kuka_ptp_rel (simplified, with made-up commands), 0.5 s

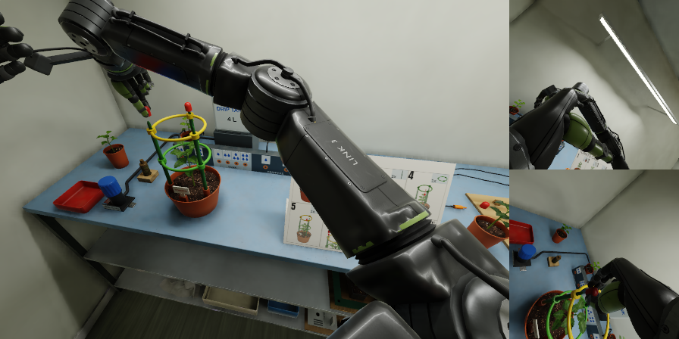R joints 107 4 -81 51 60 -85 39, 665 -46 1204, 9 -21 -97, 100 3 8, 12, tips 15 33 124, 21 59 126, 3 62 128, -10 41 66, -21 39 60. L joints 53 17 1 116 92 -66 67, 400 76 1380, -33 -94 7, -90 29 -34, 96, tips 15 12 123, 21 -106 124, 4 -106 125, -13 -107 122, -28 -104 102. Torso joints 444. Base. Head -30 40. Camera 98 -41 1422, 66 -38 -64, -50 -87 0

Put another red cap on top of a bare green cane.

R: PTP_REL {A1 -1.61, A2 1.63, A3 -3.53, A4 8.26, A5 -6.19, A6 1.07, A7 6.24}
R: GRIP(0.0)
